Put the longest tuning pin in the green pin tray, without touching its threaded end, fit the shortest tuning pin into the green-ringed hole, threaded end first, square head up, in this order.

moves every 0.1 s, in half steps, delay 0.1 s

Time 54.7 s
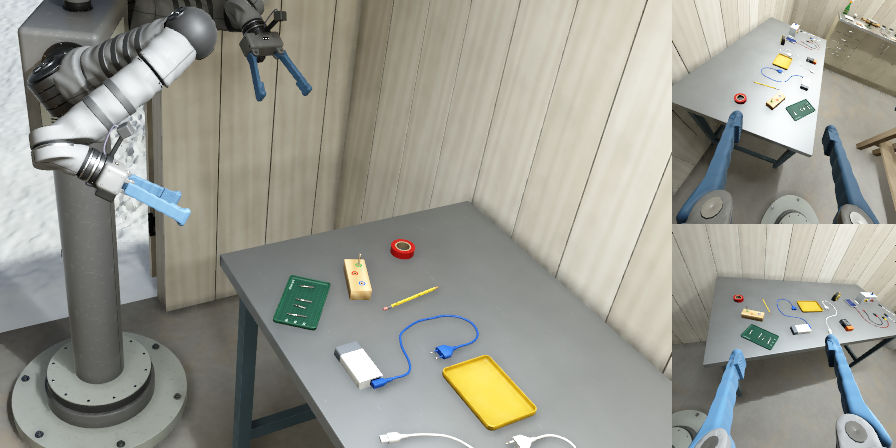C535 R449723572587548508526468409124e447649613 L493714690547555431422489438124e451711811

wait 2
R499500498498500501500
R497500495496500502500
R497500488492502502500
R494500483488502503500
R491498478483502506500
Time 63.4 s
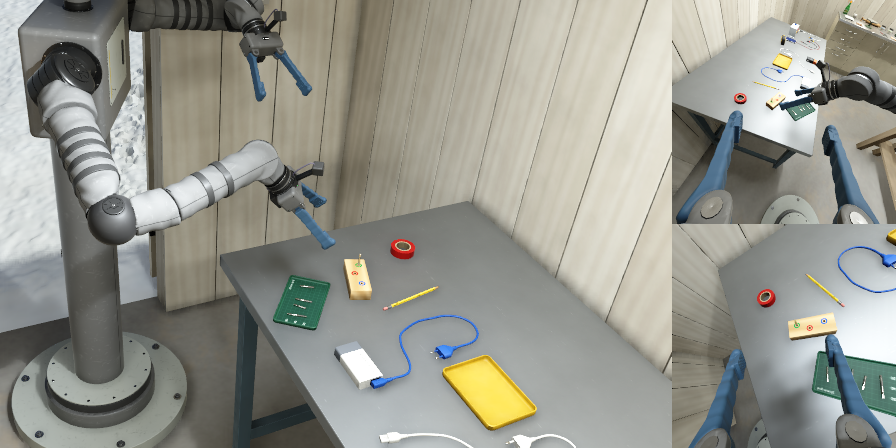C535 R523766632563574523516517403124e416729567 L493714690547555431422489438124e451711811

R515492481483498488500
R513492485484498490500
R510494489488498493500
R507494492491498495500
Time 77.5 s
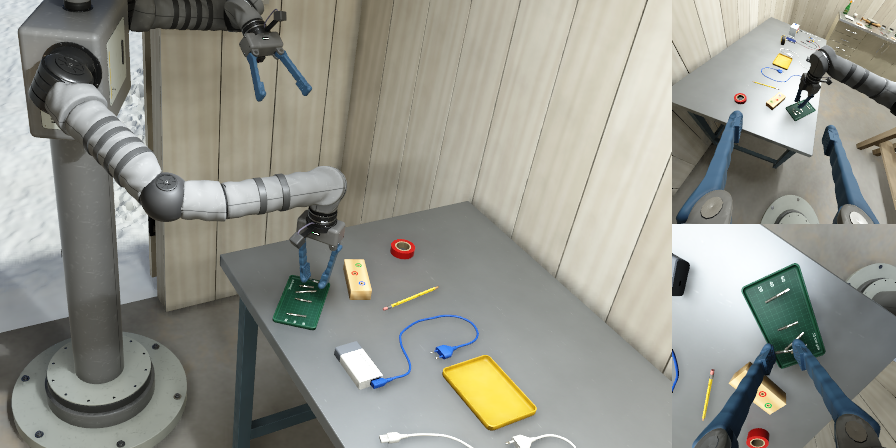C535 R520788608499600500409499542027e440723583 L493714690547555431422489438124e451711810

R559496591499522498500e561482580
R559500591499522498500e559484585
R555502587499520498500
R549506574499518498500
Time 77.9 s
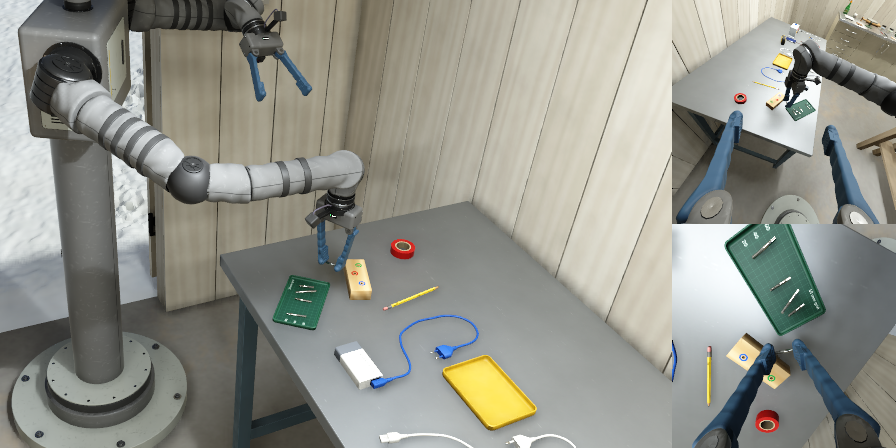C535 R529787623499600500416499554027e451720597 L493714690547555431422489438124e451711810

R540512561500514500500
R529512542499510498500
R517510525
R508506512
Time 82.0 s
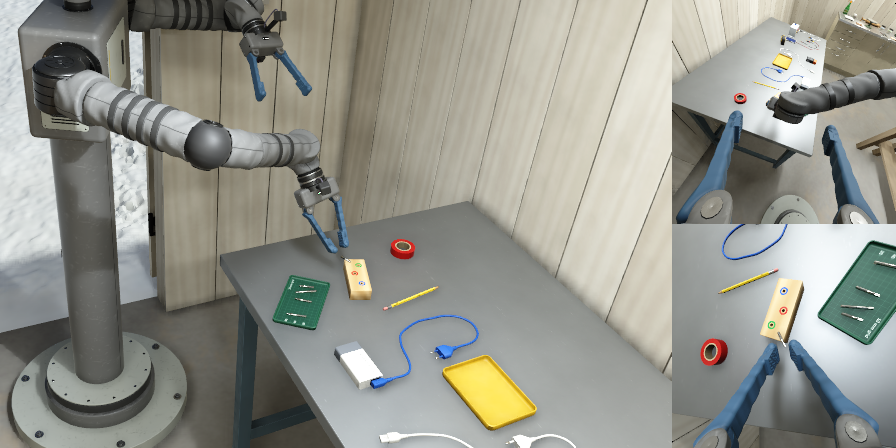C535 R533789640547580463422518440017e457702603 L493714690547555431422489438124e451711811

R495506504468472502500
hold
hold
hold
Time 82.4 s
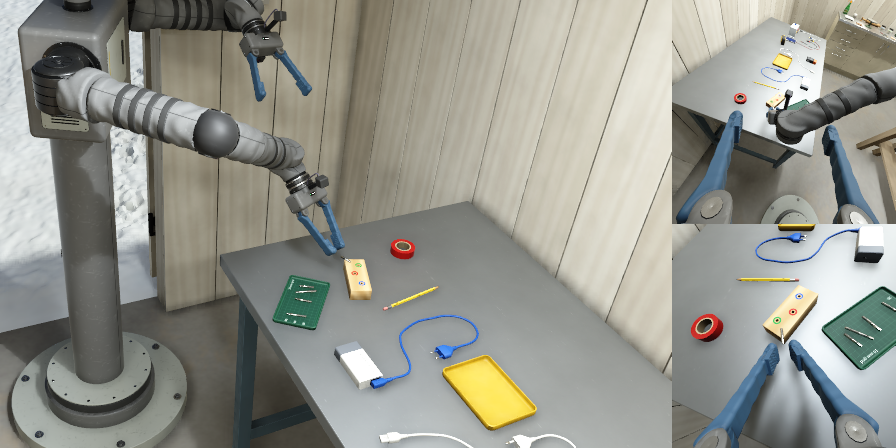C535 R532791640555571456438500422017e459700608 L493714690547555431422489438124e451711810

R500500500500500500500
hold
hold
R500500500
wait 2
R507506497
R512512492500502500500
R519520489
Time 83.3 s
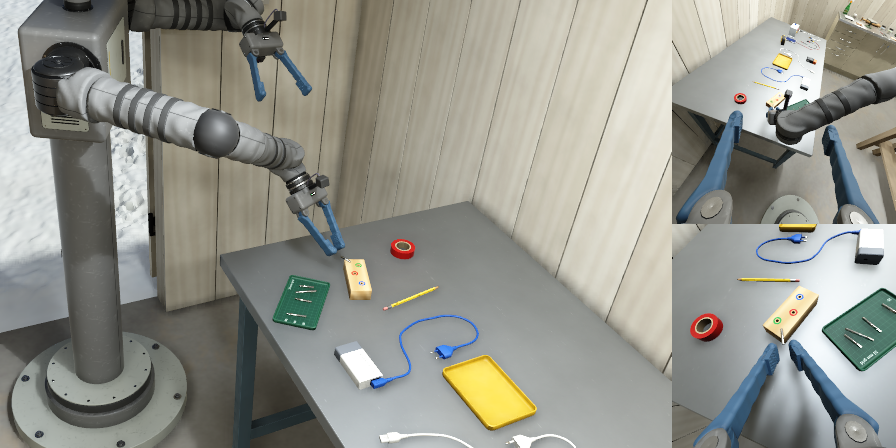C535 R532791640555571456438500422017e460700608 L493714690547555431422489438124e451711811

R520524486500504500500
R518522487
R513516489
hold
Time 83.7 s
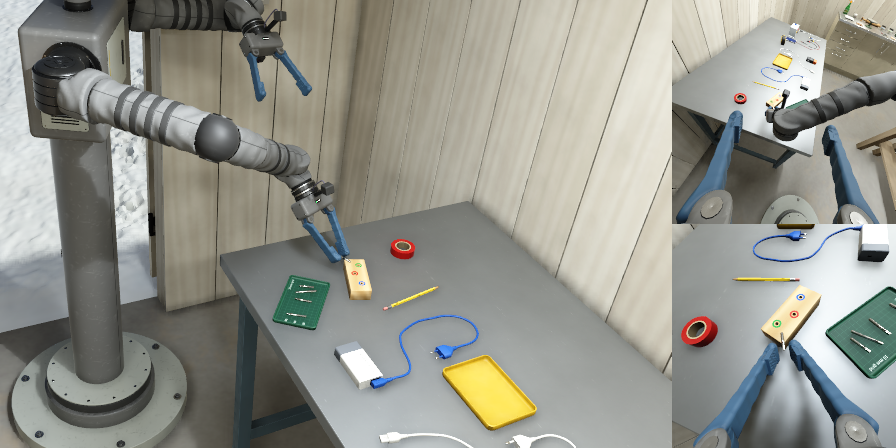C535 R535794638554571455437500423017e460703610 L493714690547555431422489438124e451711811

hold
hold
R500500500500500500483
hold
hold
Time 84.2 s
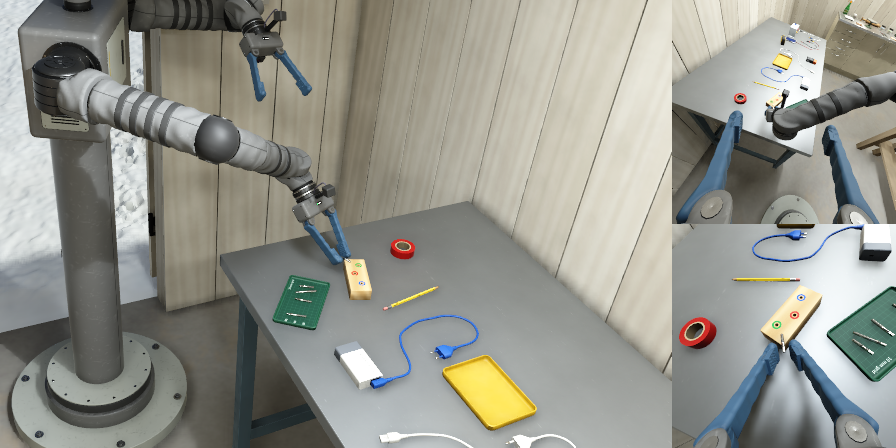C535 R536795637555571455436500423017e460704610 L493714690547555431422489438124e451711811

hold
hold
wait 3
R500496500500498500500
R500490500495494504500
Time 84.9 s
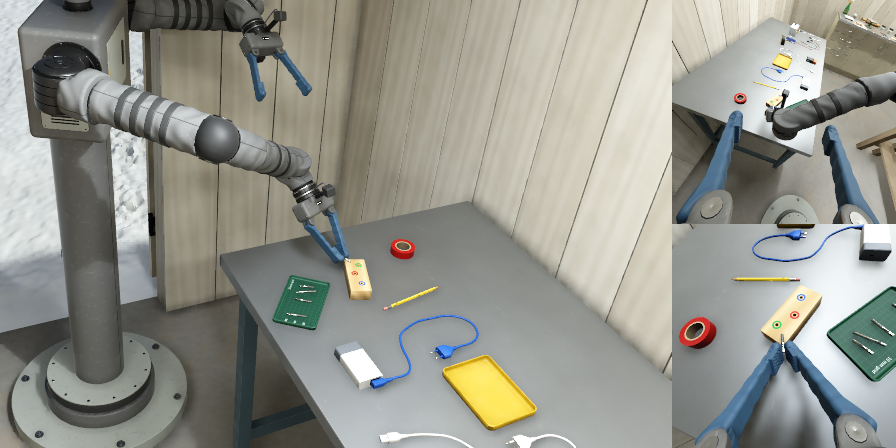C535 R536795637554571455436500423003e460704610 L493714690547555431422489438124e451711811

R502480499486480511500
R502472499471464523500
R504468498457444536500
R507470497445428547500
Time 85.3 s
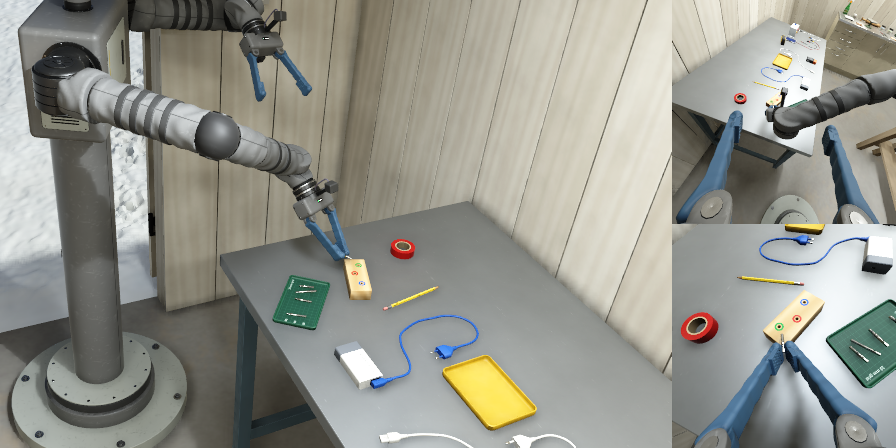C535 R536793637555570455444491417003e460701610 L493714690547555431422489438124e451711811

R512476492438420552500
R515482490435416554500
R517484490433416554500
R517486490433414554500
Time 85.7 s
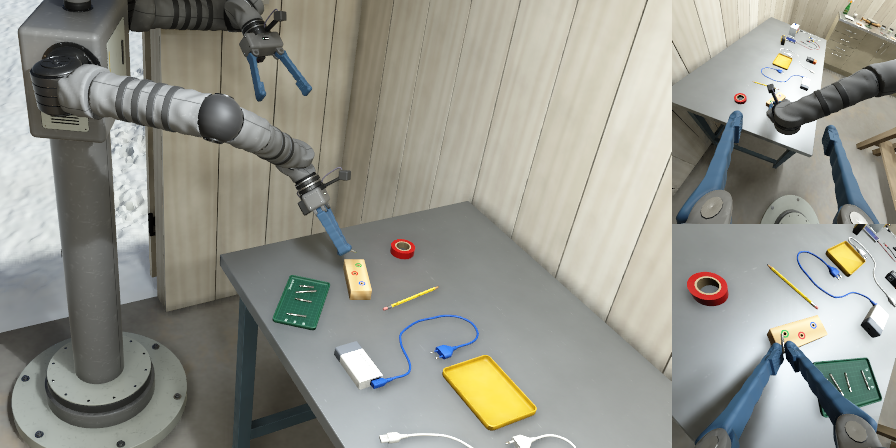C535 R538789636555571455490452413003e461692613 L493714690547555431422489438124e451711811

R517488490434414556500e503466525
R518488487434414556500e502480513
R518488487432414557500e500490504
R516488488433414554500e499498498
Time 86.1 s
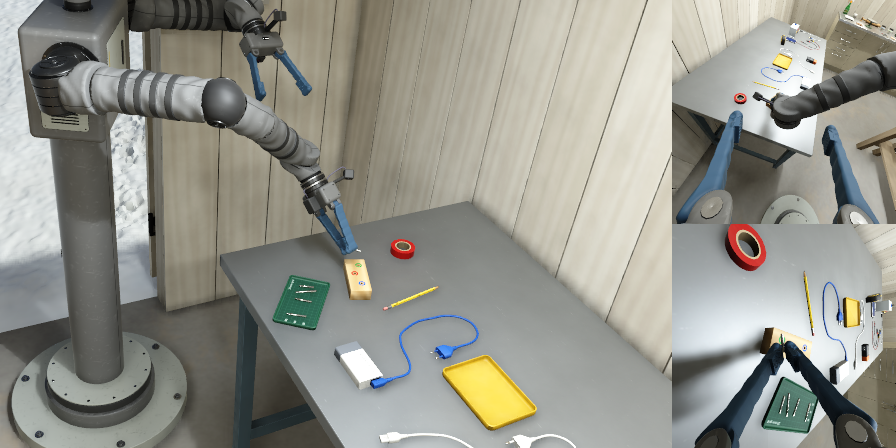C535 R541786635555571455546430446003e462686617 L493714690547555431422489438124e451711810

R517488490433414554500e499502494
R517488490433414554500e499504494
R519492489431414555500e500502500
R519494489433414554500e500504500
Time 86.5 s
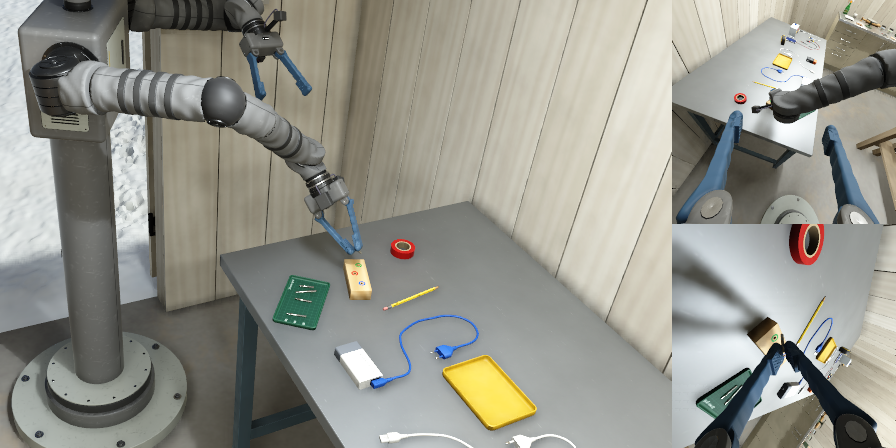C535 R543785633554571455578438497003e462686617 L493714690547555431422489438124e451711811

R517502490435418554500e501508502
R514510491438422550500e503514501
R512514492450438540500e503512505
R508512494463454529500e501512502
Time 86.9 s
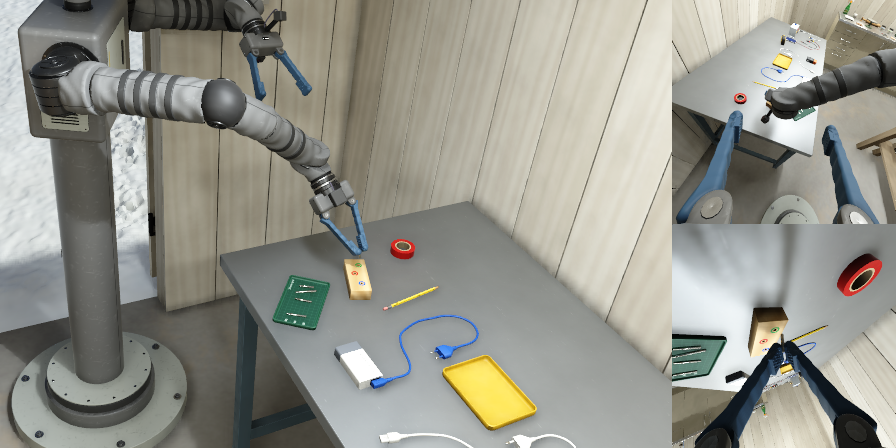C535 R546784631554570454577479560003e462687617 L493714690547555431422489438124e451711811

R505506497479474517500e500508500
hold
hold
hold
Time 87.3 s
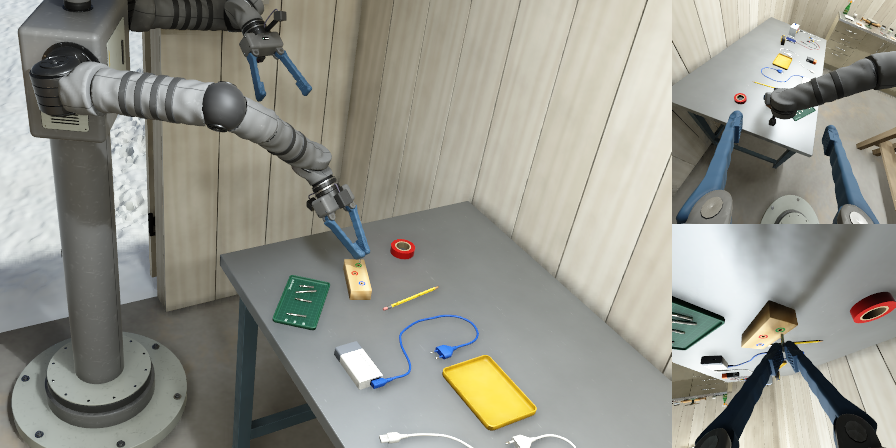C535 R548786630555570454565500576003e462689617 L493714690547555431422489438124e451711811

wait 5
R499502498
R497504499499498503500
R496508497
R497510499
R499512498
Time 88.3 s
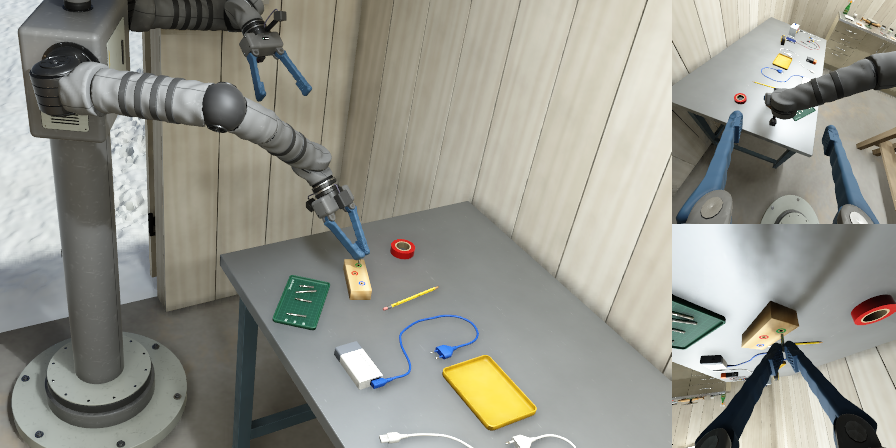C535 R547786630555570454564501577003e462689617 L493714690547555431422489438124e451711811

R500512500
R500512500
R500514500
R500514500
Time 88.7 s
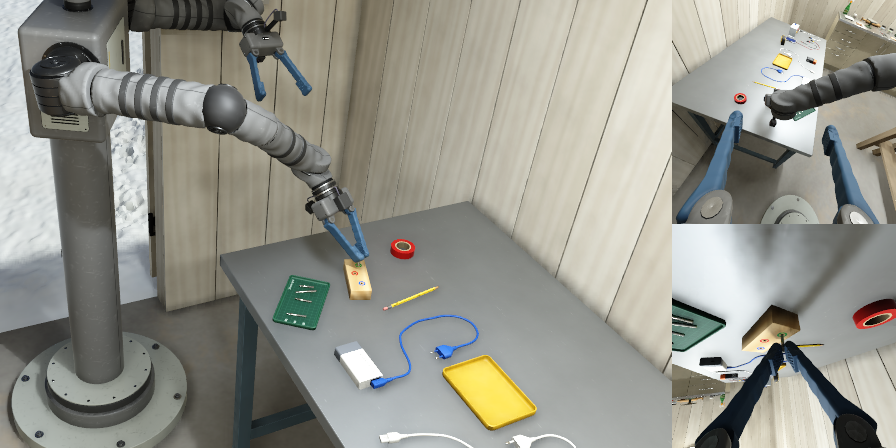C535 R547788630554570454564501577003e462690617 L493714690547555431422489438124e451711811

R500512500
R500512500
R500512500
R500510500
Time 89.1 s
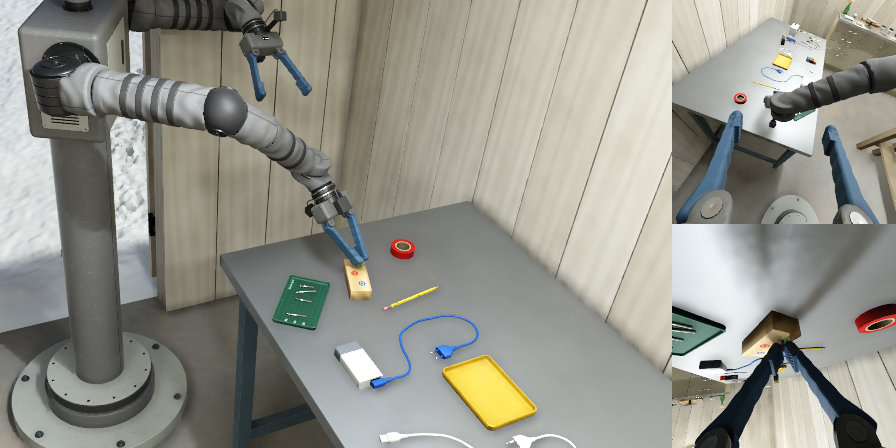C535 R547790630554570454564501577003e462692618 L493714690547555431422489438124e451711811

hold
hold
R500502500
R500500500500500500510
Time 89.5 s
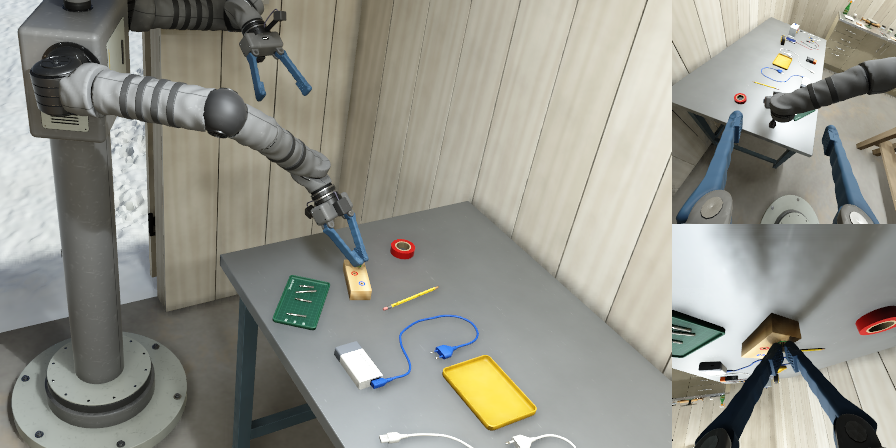C535 R547791630555570454564501577003e463693618 L493714690547555431422489438124e451711811

R500500500500500500507
hold
hold
hold
hold
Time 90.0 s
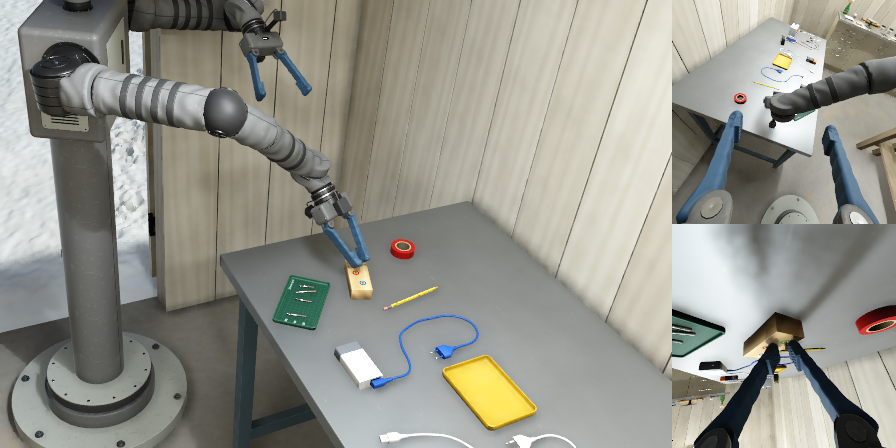C535 R547791630555570454564501577013e463692618 L493714690547555431422489438124e451711811

R500500500500500500507
R496496502
R494488505
R486472511
R478454519500500500540
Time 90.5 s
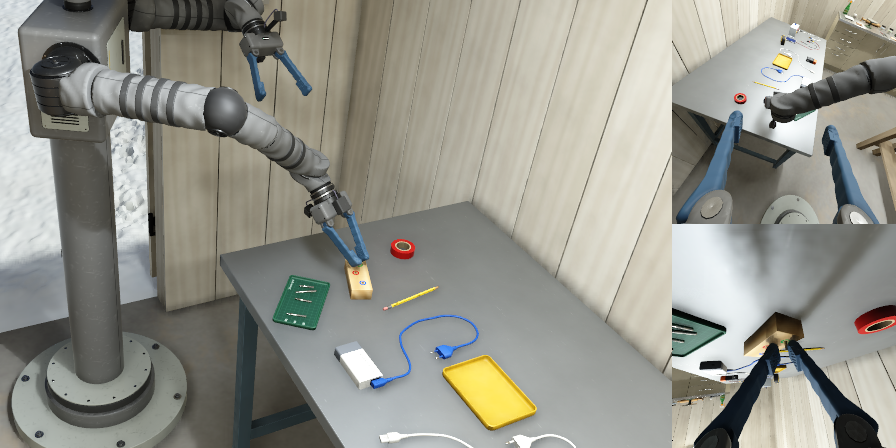C535 R547790630555570454564501577019e462692618 L493714690547555431422489438124e451711811

R466430530500500500540
R456410537500500500534
R451398541
R450400540
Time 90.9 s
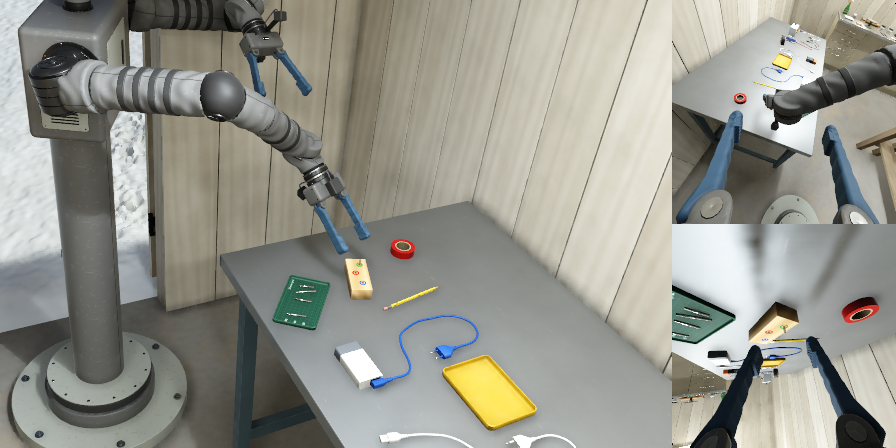C535 R541778635555570454563500577070e461683617 L493714690547555431422489438124e451711811

R458418533
R469442524
R482466513
hold
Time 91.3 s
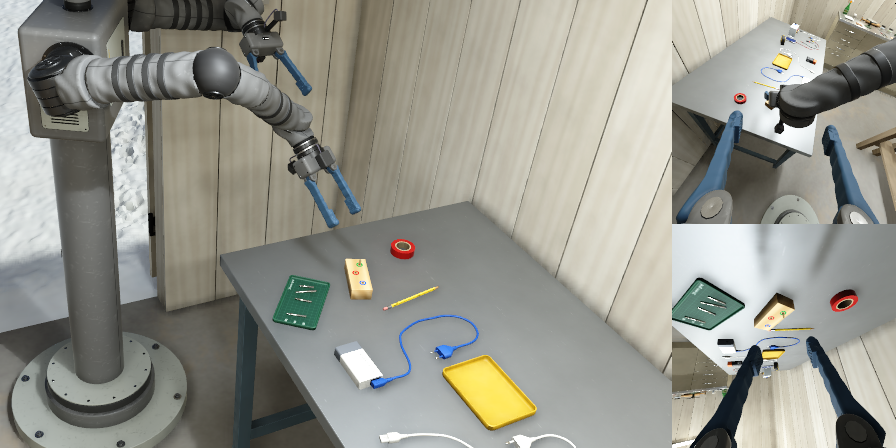C535 R534765641555570454563500577070e458670617 L493714690547555431422489438124e451711811

hold
hold
hold
hold
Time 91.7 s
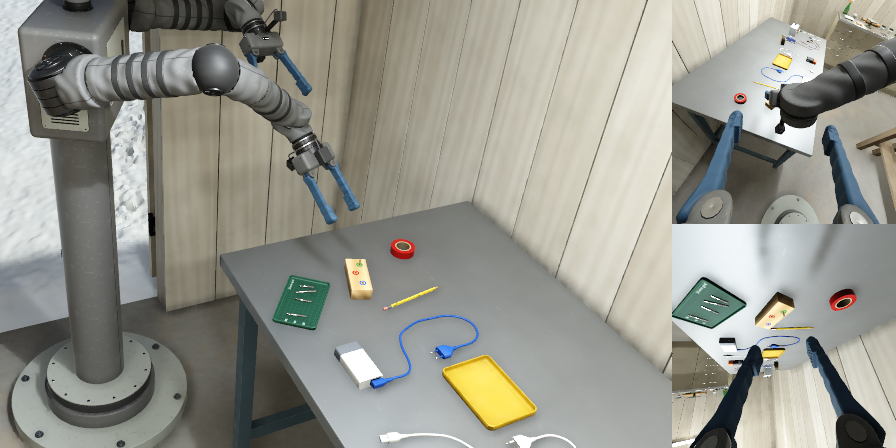C535 R534764641555570454564501577070e458669617 L493714690547555431422489438124e451711811

hold
hold
hold
hold
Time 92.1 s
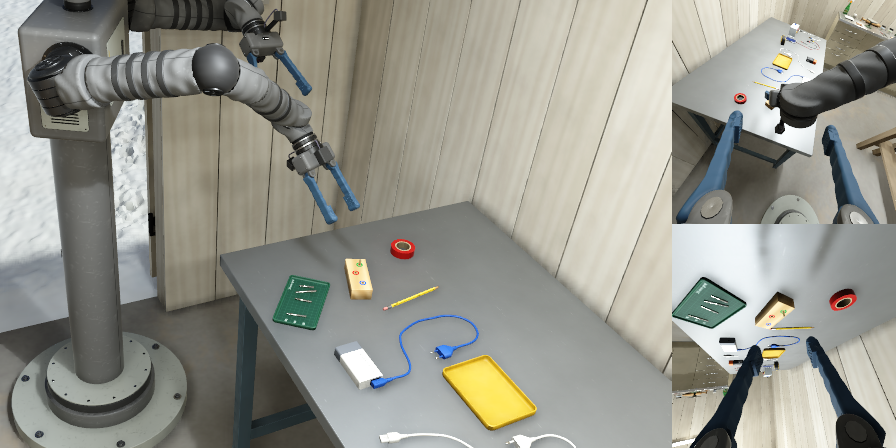C535 R534764641555570454564501577070e458669617 L493714690547555431422489438124e451711811

hold
hold
hold
hold
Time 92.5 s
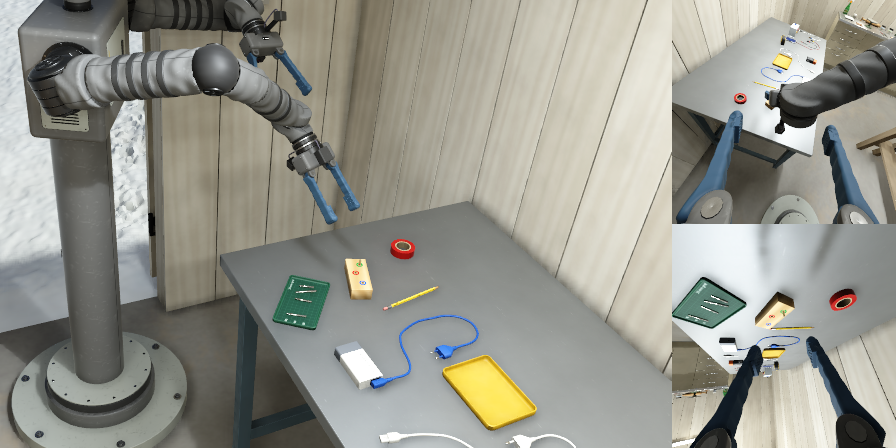C535 R534764641555570454564501577070e458669617 L493714690547555431422489438124e451711811

done
